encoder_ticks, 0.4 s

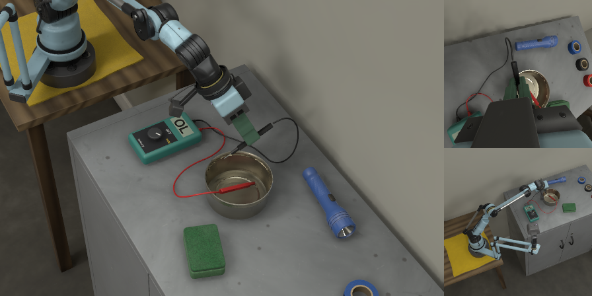R joints 36 41 82 20 62 -78, 533 -313 1016, 56 -4 -83, 49 -79 37, 9. Camera 647 -1229 2062, -12 63 -76, 97 24 5
2462,2519,2980,2276,2748,1156,9

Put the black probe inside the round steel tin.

2510,2685,2940,2281,2813,1127,7
